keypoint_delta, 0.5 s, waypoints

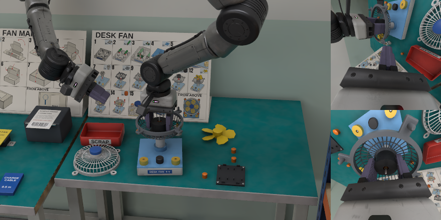R -36 750 1246, 0 100 0, -97 0 26, 48. L -197 681 1286, 82 54 -19, -53 84 13, 0. Base. Camera 873, -1 49 87, 100 3 0

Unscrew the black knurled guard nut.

R500499499517500507484500494 L500500499501500500501500500 B500500500
